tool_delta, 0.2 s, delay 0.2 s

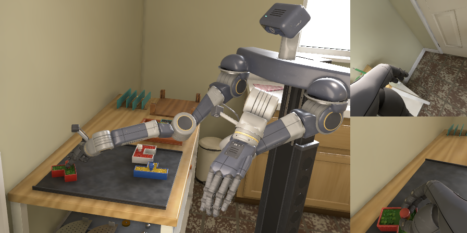R -375 665 1219, -65 76 -5, -8 0 100, 15, tips 15 28 124, 24 58 125, 6 58 124, -10 41 57, -20 38 56. L 137 441 689, 0 100 0, 63 0 78, 96, tips 15 12 123, 21 -106 124, 4 -106 125, -13 -107 122, -28 -104 102. Base. Camera 721, 2 34 94, 100 -7 0

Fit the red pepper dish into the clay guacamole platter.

R508501490500500500485t502519495i498490497m500493496r500500500l501499501 L500500500 B500500500
